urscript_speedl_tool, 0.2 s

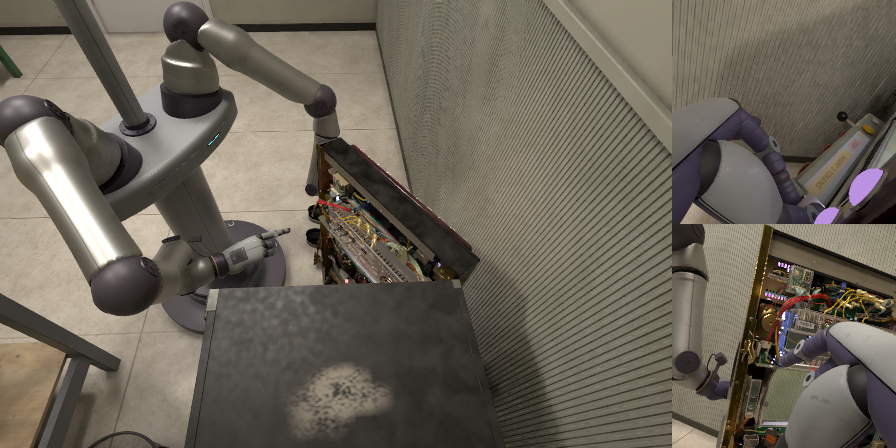R -178 856 538, 42 71 57, 82 -57 10, 90, tips 27 -35 124, 28 115 137, 5 27 83, -11 24 77. L 102 1041 666, 5 57 -82, -99 -6 -10, 59, tips 31 -19 136, 21 -35 122, 6 -155 125, -21 -148 119. Camera 1420, 1 82 58, 100 -1 0

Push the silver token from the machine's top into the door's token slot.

speedl(in_tool([0.000, 0.000, 0.000, 0.00, 0.00, 0.00]), a=5) # right
rq_move(38) # right
set_thumb([0.000, 0.000, 0.000]) # right
set_index([0.000, 0.000, 0.000]) # right
set_middle([0.000, 0.000, 0.000]) # right
set_ring([0.000, 0.000, 0.000]) # right
speedl(in_tool([0.011, -0.010, -0.020, 0.00, 0.00, 0.00]), a=5) # left
rq_move(109) # left
set_thumb([-0.003, 0.006, -0.005]) # left
set_index([0.000, 0.000, 0.000]) # left
set_middle([0.000, 0.000, 0.000]) # left
set_ring([0.000, 0.000, 0.000]) # left
